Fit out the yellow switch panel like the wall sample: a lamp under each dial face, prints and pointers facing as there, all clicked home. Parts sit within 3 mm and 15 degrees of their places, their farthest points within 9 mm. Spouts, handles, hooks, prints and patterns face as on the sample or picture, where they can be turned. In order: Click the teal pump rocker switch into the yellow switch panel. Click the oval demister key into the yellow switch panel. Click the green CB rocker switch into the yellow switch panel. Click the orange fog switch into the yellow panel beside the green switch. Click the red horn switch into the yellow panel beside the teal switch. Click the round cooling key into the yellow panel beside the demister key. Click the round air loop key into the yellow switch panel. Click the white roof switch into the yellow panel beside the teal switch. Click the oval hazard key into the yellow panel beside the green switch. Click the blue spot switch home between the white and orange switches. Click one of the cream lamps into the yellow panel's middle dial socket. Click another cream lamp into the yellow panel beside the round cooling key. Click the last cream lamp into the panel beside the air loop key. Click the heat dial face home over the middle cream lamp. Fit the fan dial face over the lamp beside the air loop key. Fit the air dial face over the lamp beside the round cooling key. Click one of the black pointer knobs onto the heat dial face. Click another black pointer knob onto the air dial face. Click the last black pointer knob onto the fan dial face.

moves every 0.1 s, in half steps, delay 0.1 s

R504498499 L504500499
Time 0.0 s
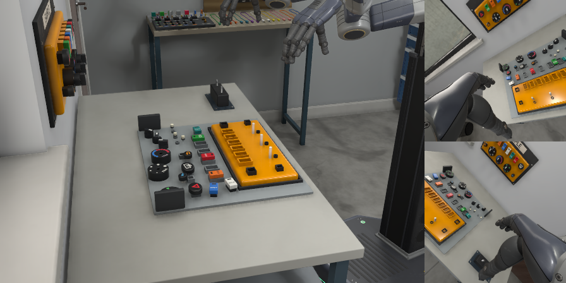C526 R522585640500600500411500454096t515488623i521606624m504606625r487607622l472604602e560577715 L555583540500600500589500546096t515512623i521394624m504394625r487393622l472396602e600578605

B502502499
B506508496
B512516492
L501502492 B518524488
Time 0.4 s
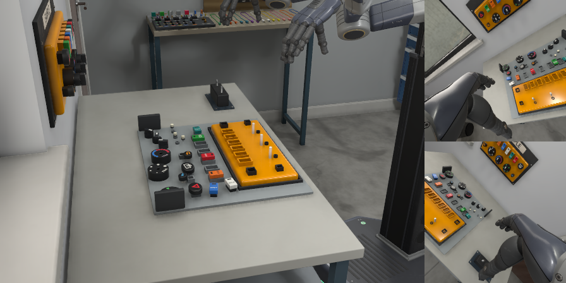C526 R522585640500600500411500455096t515488623i521606624m504606625r487607622l472604602e560577714 L554583539500600499589500545096t515512623i521394624m504394625r487393622l472396602e600578604

B524531485
B529538482
B533543479
B536546477
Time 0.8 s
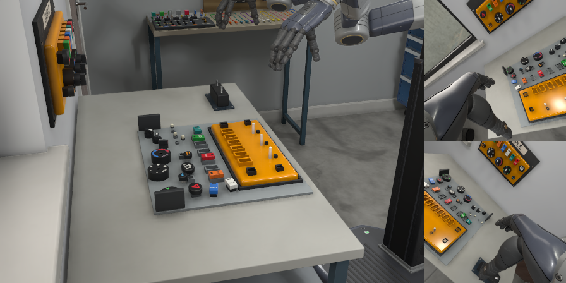C526 R518585627500600500408500460096t515488623i521606624m504606625r487607622l472604602e560577702 L545583525500600500591500540096t515512623i521394624m504394625r487393622l472396602e595578590

B538549475
B540551474
B541552474
B540551475
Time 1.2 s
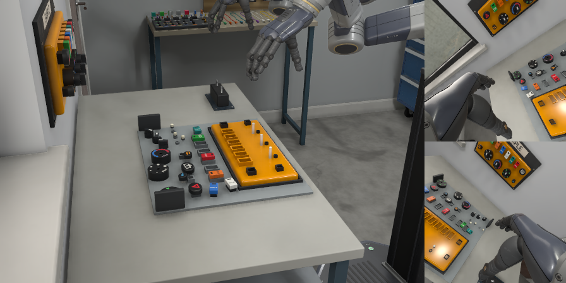C526 R512585611500600500406500467096t515488623i521606624m504606625r487607622l472604602e560577683 L531583507500600500594500533096t515512623i521394624m504394625r487393622l472396602e586578568

B538549476
R503498500 B536546477
B533543478
B529538481
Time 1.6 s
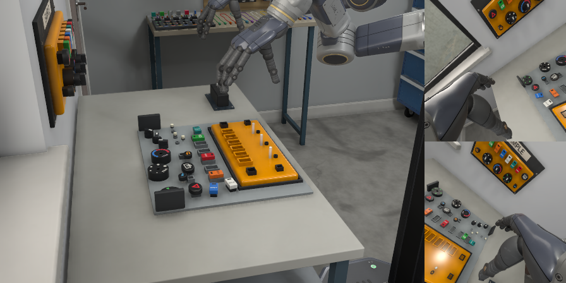C526 R505585595500600500403500474096t515488623i521606624m504606625r487607622l472604602e558578663 L515583490500600500597500526096t515512623i521394624m504394625r487393622l472396602e575578547

B524531485
B519524488
B513517491
B507510495
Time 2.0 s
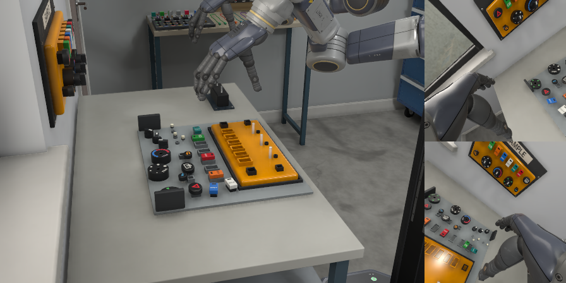C526 R500585586500600500402500479096t515488623i521606624m504606625r487607622l472604602e556577651 L506583480500600500598500522096t515512623i521394624m504394625r487393622l472396602e567578534

hold
hold
hold
hold
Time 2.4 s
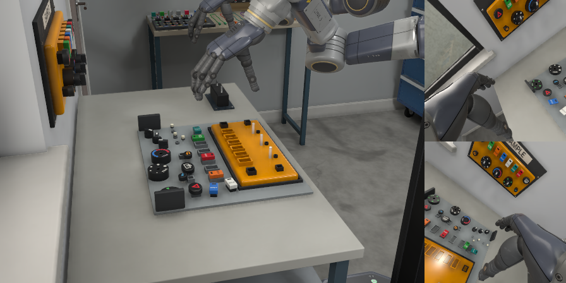C526 R500584586500600500402500479096t515488623i521606624m504606625r487607622l472604602e555577649 L505583480500600500598500521096t515512623i521394624m504394625r487393622l472396602e566578532

hold
hold
hold
hold
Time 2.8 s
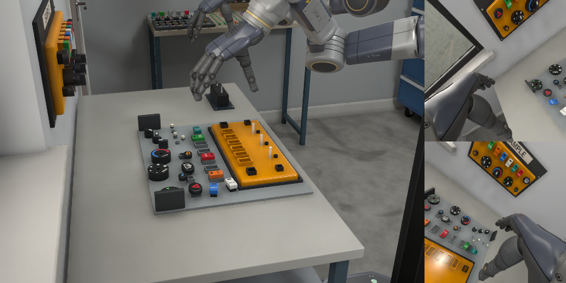C526 R499585585500600500402500479096t515488623i521606624m504606625r487607622l472604602e555577648 L505583480500600500598500521096t515512623i521394624m504394625r487393622l472396602e566578531

hold
R503502498 L503502498
R502516496e498516497 L502516496e499516498
R502532496e499532498 L502532496e499532498
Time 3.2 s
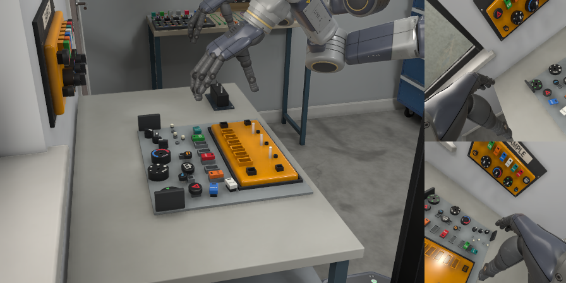C526 R499585586500600500402500479096t515488623i521606624m504606625r487607622l472604602e555578648 L505584480500600500598500521096t515512623i521394624m504394625r487393622l472396602e566579531

R502542499e500542500 L502544499e500542500
R503542500e500544500 L502544499e500544500
R504536499e496542498 L504538499e498540497
R503524498e496528498 L504522499e498528497
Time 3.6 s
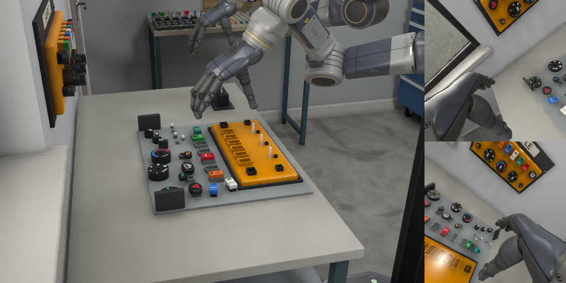C526 R499595586500600500402500479096t515488623i521606624m504606625r487607622l472604602e556586649 L505594480500600500598500521096t515512623i521394624m504394625r487393622l472396602e566587532

Re497508500 L503508498
hold
hold
hold
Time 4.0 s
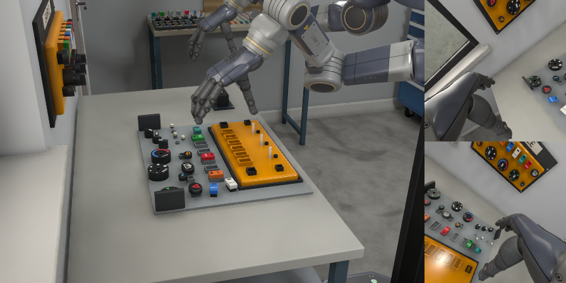C526 R499597585500600500402500479096t515488623i521606624m504606625r487607622l472604602e555590649 L505596480500600500598500521096t515512623i521394624m504394625r487393622l472396602e566591531

hold
hold
Ri499500500m500490500r500497501
Ri497500500m500466493r500476499l501488505
Ri495500500m501446471r501442481l504457504
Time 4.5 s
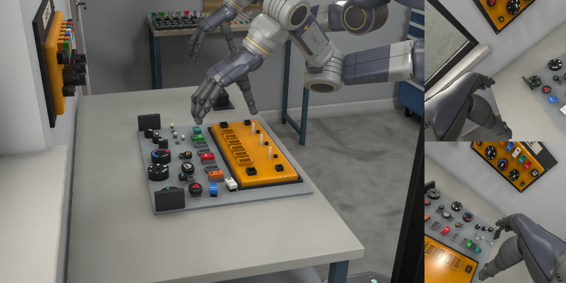C526 R499597586500600500402500479096t515488623i520606624m504599625r487604622l472604603e555590649 L505596480500600500598500521096t515512623i521394624m504394625r487393622l472396602e566591531

Ri495500500m502453457r502442455l507438480
Rm501475463r502465451l505452456
Rm501493482r501491470l502481458
Rm501498493r501499490l501499479
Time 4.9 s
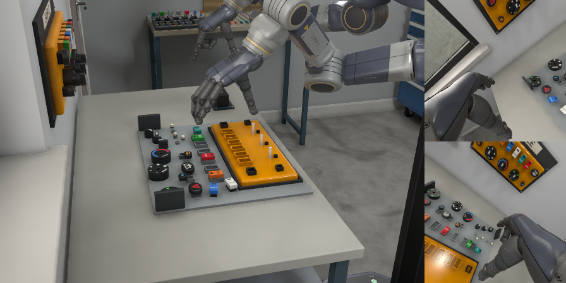C526 R499597586500600500402500479072t515488623i515605624m506544581r489540575l478537574e555590649 L505596480500600500598500521096t515512623i521394624m504394625r487393622l472396602e566591531

Rm500500495l501500495
Rm500500496r500500498l501500498
Rr500500498
Rr500500498l500500498
Rr500500498l500500499
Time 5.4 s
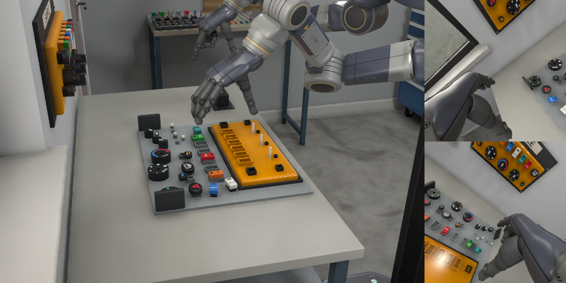C526 R499597586500600500402500479072t515488623i515605624m506544575r490540569l479538561e555590649 L505596480500600500598500521096t515512623i521394624m504394625r487393622l472396602e566591531

Rr500500498
Rl500501499
Rr500501499
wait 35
Rt500501500i500498501 L505498496
R502500499500496503500t500509502i500485502 L507498485500496500500
R501502502500492503500t500513501i500483501 L509498471500494500500
R500504503500490503500t500514501i500487500 L514500448500488500500
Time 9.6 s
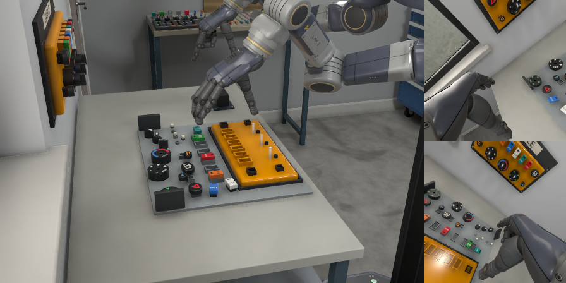C526 R499597586500600500402500478066t515491624i515600625m506544575r490540566l479539560e556590649 L505596479500600500597500522096t515512623i521394624m504394625r487393622l472396602e565591531

R498506501499486506500t500511500i500490500 L520500426500482500500
R497508502499482508500t500511500i500487500 L526500404500478500500e477492458
R496512505500478510500t500512500 L533498389500474500500e473488450
R496514505500474510500t500511500i500495500 L539498384500472500500e474492440
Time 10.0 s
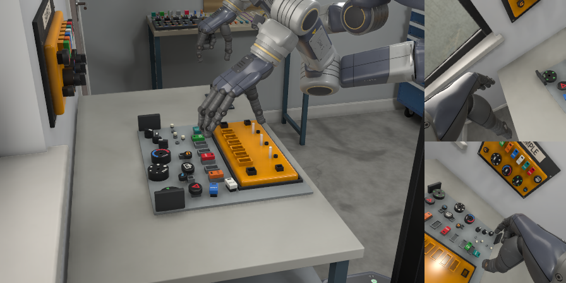C526 R498599587496600499406496468040t515507625i515581626m506544575r490540566l479539560e559594650 L509596463501600500594499534096t515512623i521394624m504394625r487393622l472396602e561590524

R495514506500472510500t500502500i500496500m500500499 L546500387500472500500e477492438
R494514509501470512500t500510499i501486498m500500497r500500498l500500498 L553500389500472500500e481492440
R494516509502470513500t500499500i500499500m501500500r500500499l501500500 L557500391498472501500e484492440
R493516508501472512500t500501500i500504500m500500501l500500501 L564498394498470501500
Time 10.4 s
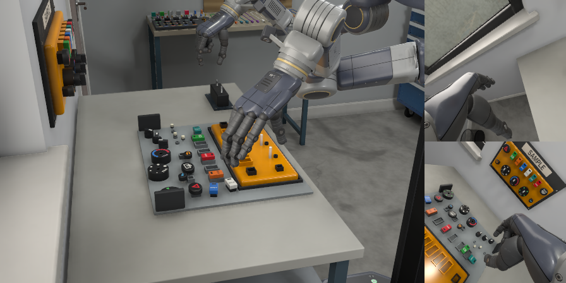C526 R496603588488599498415489448026t515517625i515571625m506543573r490540566l479539559e564600652 L518596438501600500584499554096t515512623i521394624m504394625r487393622l472396602e556588510

R495514506501472512500r500500501l500500501 L569498398500470500500
R495512506504474512500 L574500404500472500500
R495512506503476510500 L575500410500474500500
R496510505501480509500 L569500422498476501500e500494446
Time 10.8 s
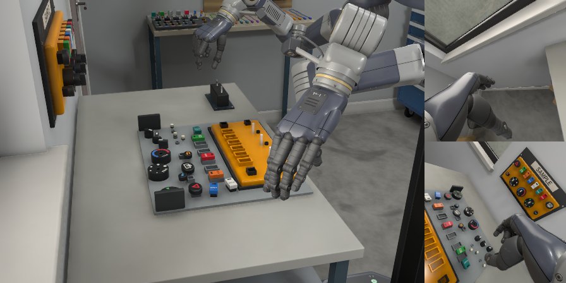C526 R494606590480598496430483431027t515518625i515575625m506543574r490540566l479539560e569606652 L533596416500600500570500571096t515512623i521394624m504394625r487393622l472396602e554586495

R498508504502486506500 L558500437497480500500e501492457
R498506504504490505500 L541498458499486498500
R500504503502490503500 L524498475500492500500
L512498489
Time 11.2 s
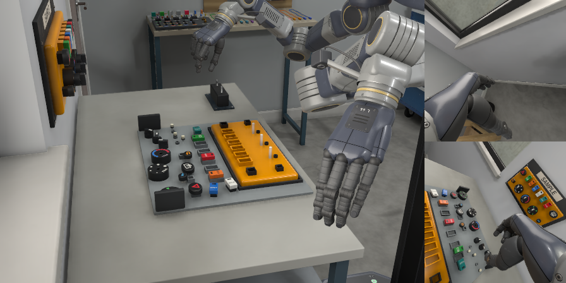C526 R492608591475597495440481423027t515518625i515575625m506543574r490540566l479539560e570608651 L545596401500600500558500581096t515512623i521394624m504394625r487393622l472396602e554584484

L505500496
hold
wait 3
L504498499
R504498499
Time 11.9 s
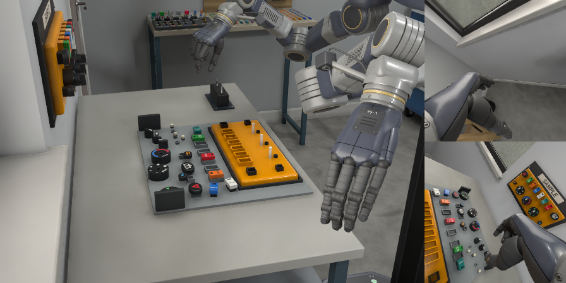C526 R492609591475597495442481421027t515518625i515575625m506543574r490540566l479539560e570608651 L547596400500600500557500582096t515512623i521394624m504394625r487393622l472396602e554584483

hold
hold
hold
R498490501498508497500
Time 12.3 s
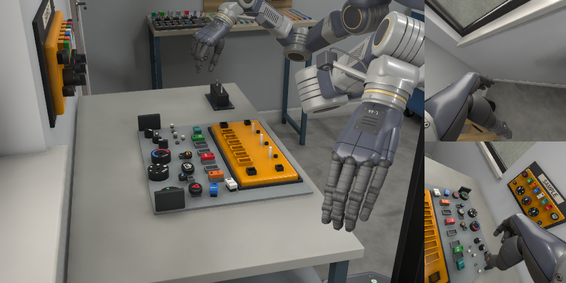C526 R493608591475597495442481421027t515518625i515575625m506543574r490540566l479539560e570608651 L547596400500600500557500582096t515512623i521394624m504394625r487393622l472396602e554584483

R494484505497520492500
R487488509495540484500
R482500513495556476500e476470501
R479530513497560475500e479482495
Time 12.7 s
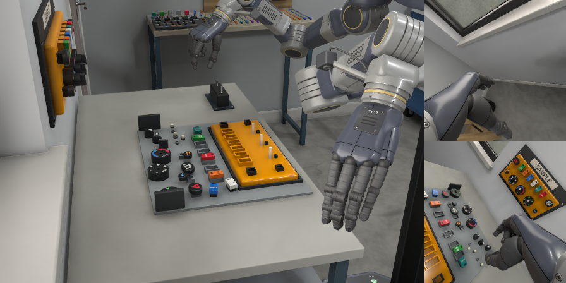C526 R490607593484599496424485437027t515518625i515575625m506543574r490540566l479539560e568605651 L547596400500600500557500582096t515512623i521394624m504394625r487393622l472396602e554584483

R479560513499558478500e486504488 L503500500
R484584509501544484500e501528484
R492598506501526492500e515544484
R498604504499514496500e527550483
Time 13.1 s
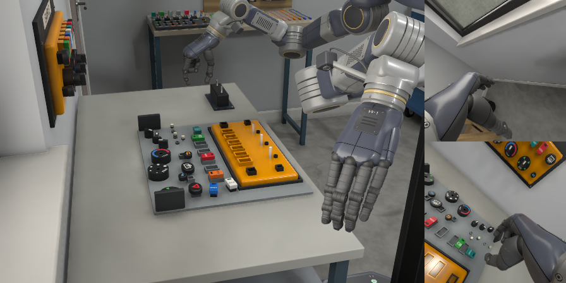C526 R486622595497600499405497470027t515518625i515575625m506543574r490540566l479539560e565606649 L547596400500600500557500582096t515512623i521394624m504394625r487393622l472396602e554584483

R500602503500510497500e531552482
R501598502502506499500e529546482
R502590499e527540483
R501566502500502500500
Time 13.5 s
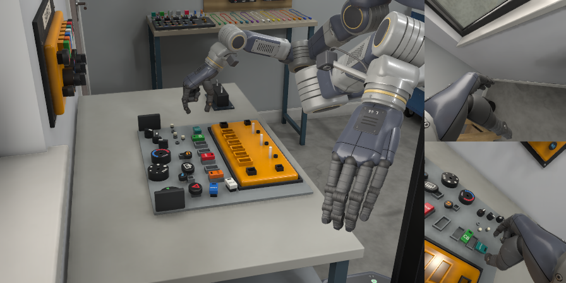C526 R486645596500600500403500476027t515518625i515575625m506543574r490540566l479539560e572617646 L547596400500600500557500582096t515512623i521394624m504394625r487393622l472396602e554584483

R503540500
R503518500
hold
hold
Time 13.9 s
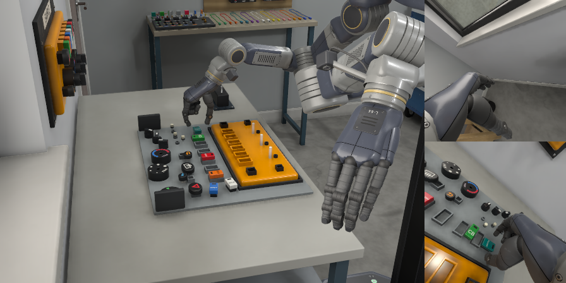C526 R486653596500600500403500477027t515518625i515575625m506543574r490540566l479539560e576622643 L547596400500600500557500582096t515512623i521394624m504394625r487393622l472396602e554584483

R502498499
R502500499t500506500i500497500
R500510500t500507500i500496500
R499520498t500506500
R500522497t500505500i500496500
R503520500t500505500
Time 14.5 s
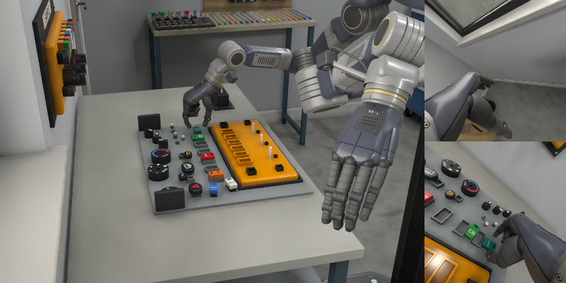C526 R486655596500600500403500477019t515524625i516572625m506543574r490540566l479539560e576622642 L547596400500600500557500582096t515512623i521394624m504394625r487393622l472396602e554584483

R503512500t500505500i500496500
Rt500505500i500496500
Rt499504500i499496500
Rt499505500i499496500
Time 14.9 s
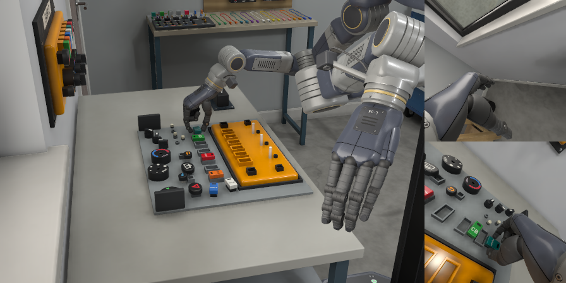C526 R486658596500600500403500477011t515530625i516568625m506543574r490540566l479539560e577624642 L547596400500600500557500582096t515512623i521394624m504394625r487393622l472396602e554584483

Rt500505500i500496500
Rt501503499i501497499
R501498502t501509497i501491498m500500498r500500498l500500498
R501496502t501515494i502485495m500500497r500500497l501500497
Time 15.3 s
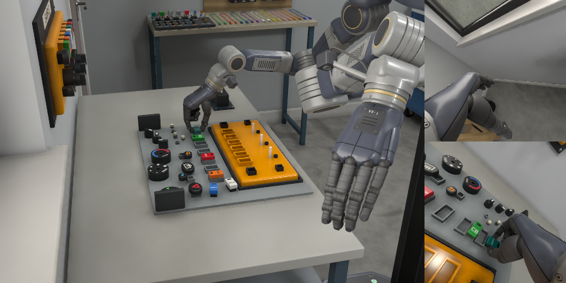C526 R486658595500600500403500477007t515533625i515566626m506543574r490540566l479539560e577624642 L547596400500600500557500582096t515512623i521394624m504394625r487393622l472396602e554584483

R503484500t501517494i502484495m500500497r500500497
R505470496501496502500i503483494m500500497r500500497l501501497
R515456489501478502500i503483495m500500497r500500497
R527446483500458500500m500500497r500500497l500500498e488466528
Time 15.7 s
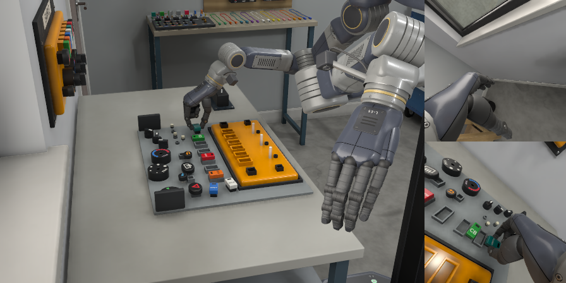C526 R486655595499600500403499475005t515534624i515565625m506544571r490540563l479540556e576623642 L547596400500600500557500582096t515512623i521394624m504394625r487393622l472396602e554584483

R535454477500444500500t502517494i502484495m500500497r500500497l500500498e491464529
R540472473500434500500
R540484470500430500500m500500497r500501497l500501498
R540492470500430500500
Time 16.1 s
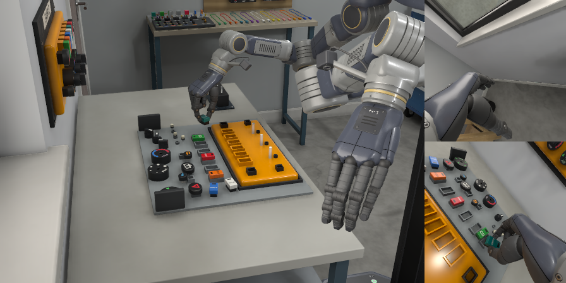C526 R493646590499600500421500439005t515534624i515565625m506544567r490540559l479540553e575617648 L547596400500600500557500582096t515512623i521394624m504394625r487393622l472396602e554584483

R540496470500430500500m500500497l500501498
R540498470500432500500m500501498r499501499
R542498469500432500500e468482494
R540498470502432499500e464480492
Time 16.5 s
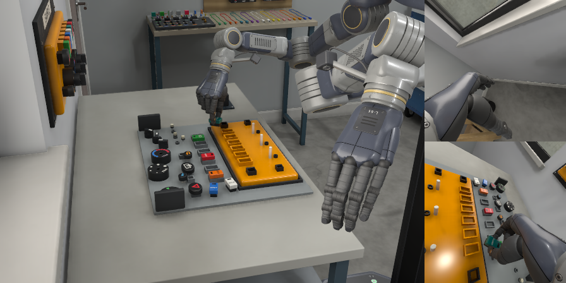C526 R501645584499600500463500407005t515534624i515565625m506544563r490541557l478541551e572614648 L547596400500600500557500582096t515512623i521394624m504394625r487393622l472396602e554584483

R537502473502436499500r500502499e462484486
R534506475500442500500e465488483
R525512484499458498500
R516516491500476500500
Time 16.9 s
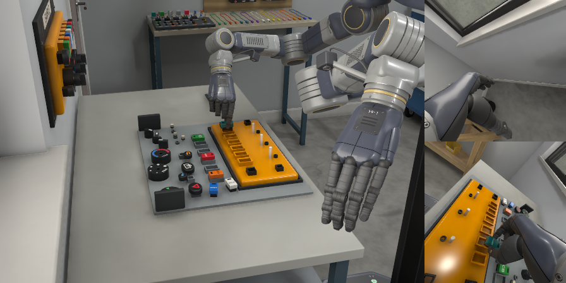C526 R509645578499600500511501401006t515534624i515565625m506545563r490543556l478541551e565611645 L547596400500600500557500582096t515512623i521394624m504394625r487393622l472396602e554584483

R509510496500490500500
hold
hold
hold
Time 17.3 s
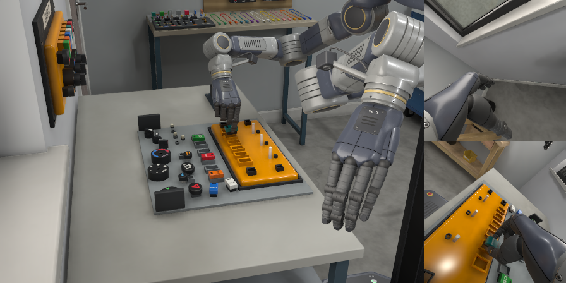C526 R511648576500600500522500403006t515534624i515565625m506545563r490543556l478541551e563611644 L547596400500600500557500582096t515512623i521394624m504394625r487393622l472396602e554584483

R501506504495502504500
R500512507493502508500
R501512504495502506500
R501510502
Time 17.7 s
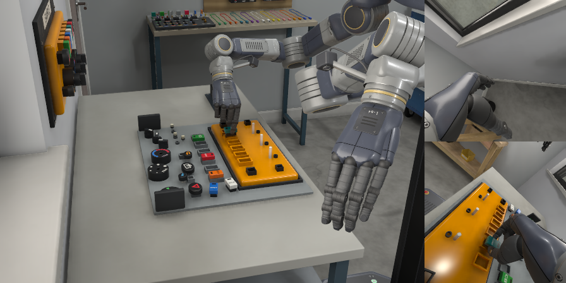C526 R511649577496600497521498402006t515534624i515565625m506545563r490543556l478541551e566613645 L547596400500600500557500582096t515512623i521394624m504394625r487393622l472396602e554584483

R502508499
R502508499
R502510499
R500510500
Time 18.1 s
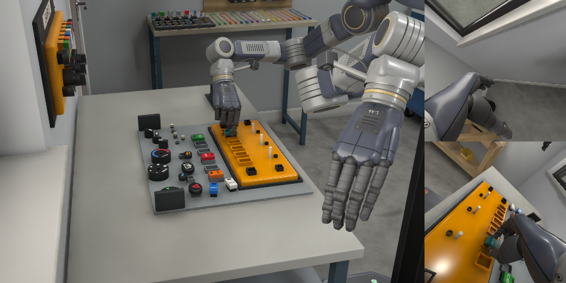C526 R511652577496600496521497402006t515534624i515564625m506545563r490543556l478541551e567614644 L547596400500600500557500582096t515512623i521394624m504394625r487393622l472396602e554584483

hold
R503500500
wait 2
R502504499t503524491i504476491
R502510499t503529488i505471488
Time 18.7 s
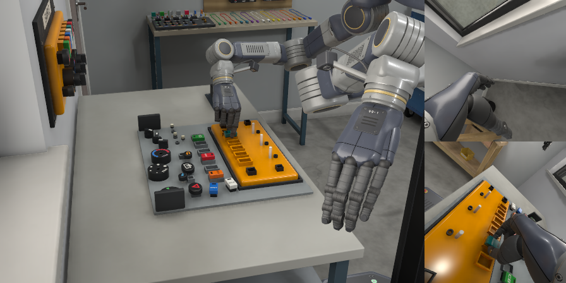C526 R511652577496600496521497402006t515534624i515564625m506545563r490543556l478541551e567615644 L547596400500600500557500582096t515512623i521394624m504394625r487393622l472396602e554584483

R503518500t504529487
R503526500i505471487
R503534500t504529487
R503542500
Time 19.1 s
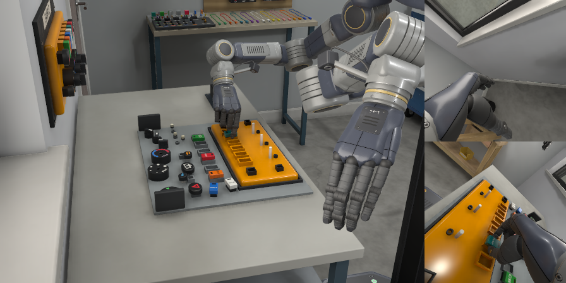C526 R511653577495600496521497402005t515535624i517564625m506545563r490543556l478541551e568615644 L547596400500600500557500582096t515512623i521394624m504394625r487393622l472396602e554584483

R501540502
R501540502
hold
hold
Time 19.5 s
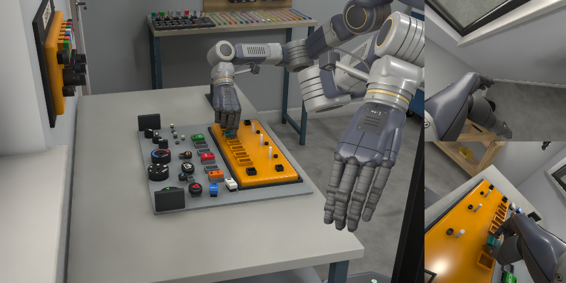C526 R511654577495600495521496402005t515534623i517563624m506545563r490543556l478541551e568616643 L548596400500600500557500582096t515512623i521394624m504394625r487393622l472396602e554584483

R501522502e498498501
R501506502
R501498502
R503492500
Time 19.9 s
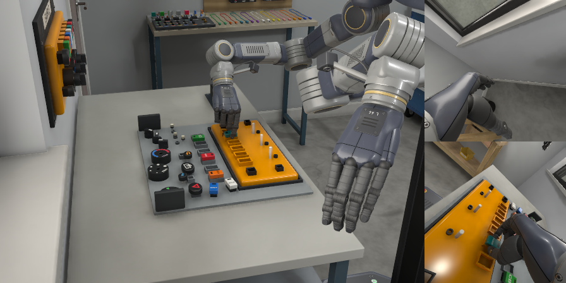C526 R511653577496600496521497402005t516534624i517563625m506545563r490543556l478541551e567615644 L547596400500600500557500582096t515512623i521394624m504394625r487393622l472396602e554584483

R504492502
hold
hold
hold
